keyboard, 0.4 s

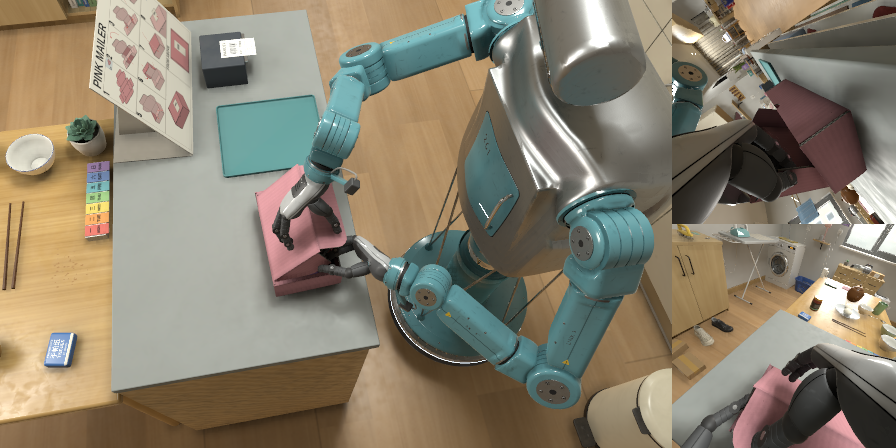R -12 920 439, 30 90 -31, -94 23 -23, 82, tips 15 -2 124, 21 95 125, 4 96 125. L 9 982 404, -96 18 -20, 21 0 -98, 0, tips 15 -41 122, 21 -52 125, 5 -54 124. Base. Camera 1907, 3 89 45, 100 -4 0

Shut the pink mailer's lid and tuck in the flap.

R> d2 f14 s5 k1 j1
